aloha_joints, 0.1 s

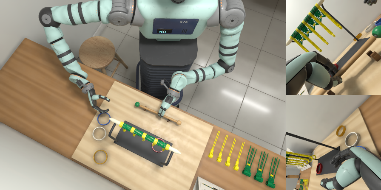R joints 6 92 -43 113 38 31 134, 410 -311 934, 29 95 10, 80 -18 -57, 40, tips 13 13 105, 18 66 105, 4 66 105. L joints 25 20 -57 113 -11 -65 75, 431 -41 846, 50 -24 -83, -76 35 -56, 7, tips 13 -30 104, 17 -49 105, 4 -49 105. Torso joints 253. Base. Camera 659 -131 1895, -30 -1 -95, -1 100 0
[0.437, 0.348, -1.001, 1.975, -0.185, -1.136, 1.309, 0.09, 0.013, -0.030, 0.104, 0.017, -0.049, 0.105, 0.004, -0.049, 0.105, 0.102, 1.598, -0.743, 1.969, 0.664, 0.538, 2.345, 0.50, 0.013, 0.013, 0.105, 0.018, 0.066, 0.105, 0.004, 0.066, 0.105, 0.253, 0.000, 0.000, 0.000]

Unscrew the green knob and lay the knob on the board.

[0.449, 0.341, -0.982, 2.004, -0.138, -1.172, 1.283, 0.00, 0.015, -0.042, 0.100, 0.017, -0.041, 0.102, 0.004, -0.044, 0.102, 0.102, 1.598, -0.743, 1.968, 0.664, 0.538, 2.345, 0.50, 0.013, 0.013, 0.105, 0.018, 0.066, 0.105, 0.004, 0.066, 0.105, 0.253, 0.000, 0.000, 0.000]
